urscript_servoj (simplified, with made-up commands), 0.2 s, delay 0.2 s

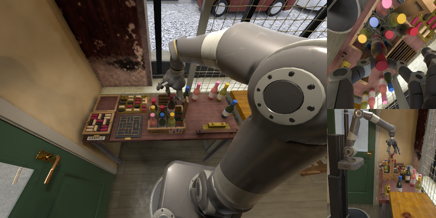R joints -3 7 23 110 -20 69 -40, 488 209 1155, 7 7 -100, 67 73 10, 20, tips 0 -23 175, 30 95 177, 0 20 177, -30 95 176. Torso joints 803. Base. Camera 14 171 1664, 59 11 -80, 18 -98 0
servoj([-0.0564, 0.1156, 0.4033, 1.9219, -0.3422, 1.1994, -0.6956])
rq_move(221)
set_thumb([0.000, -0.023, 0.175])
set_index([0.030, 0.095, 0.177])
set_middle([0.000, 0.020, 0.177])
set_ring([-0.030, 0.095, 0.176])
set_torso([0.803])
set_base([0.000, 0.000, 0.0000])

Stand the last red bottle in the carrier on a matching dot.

servoj([-0.0569, 0.1200, 0.4025, 1.9333, -0.3363, 1.1798, -0.6886])
rq_move(246)
set_thumb([0.000, 0.012, 0.157])
set_index([0.030, 0.095, 0.176])
set_middle([0.000, -0.030, 0.146])
set_base([0.000, 0.000, 0.0004])
